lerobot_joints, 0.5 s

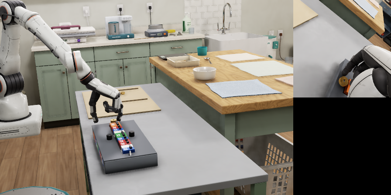R joints 49 13 112 29 47 -91, 492 -335 81, -6 0 -100, 100 2 -6, 50, tips 21 19 176, 21 119 178, 9 62 105, -14 57 94, -30 56 85. Torso joints 405. Base. Camera 339 -1883 605, 20 94 -27, 97 -23 -5
{"j1.pos": 48.8, "j2.pos": 13.0, "j3.pos": 111.7, "j4.pos": 29.2, "j5.pos": 46.9, "j6.pos": -91.1, "grip.pos": 37, "thumb_x.pos": 21.4, "thumb_y.pos": 18.7, "thumb_z.pos": 176.3, "index_x.pos": 21.5, "index_y.pos": 119.1, "index_z.pos": 177.8, "middle_x.pos": 9.0, "middle_y.pos": 61.6, "middle_z.pos": 105.2, "ring_x.pos": -13.8, "ring_y.pos": 57.2, "ring_z.pos": 94.0, "little_x.pos": -30.0, "little_y.pos": 55.8, "little_z.pos": 84.9, "t1.pos": 405.4, "forward.pos": 0.0, "left.pos": 0.0, "turn_left.pos": 0.0}

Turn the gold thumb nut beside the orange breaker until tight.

{"j1.pos": 52.0, "j2.pos": 8.2, "j3.pos": 118.1, "j4.pos": 31.1, "j5.pos": 47.2, "j6.pos": -96.0, "grip.pos": 36, "thumb_x.pos": 21.4, "thumb_y.pos": 18.5, "thumb_z.pos": 176.3, "index_x.pos": 21.0, "index_y.pos": 114.7, "index_z.pos": 178.3, "middle_x.pos": 9.1, "middle_y.pos": 61.6, "middle_z.pos": 105.3, "ring_x.pos": -13.8, "ring_y.pos": 57.1, "ring_z.pos": 93.3, "little_x.pos": -30.5, "little_y.pos": 55.7, "little_z.pos": 84.3, "t1.pos": 405.4, "forward.pos": 0.0, "left.pos": 0.0, "turn_left.pos": 0.0}
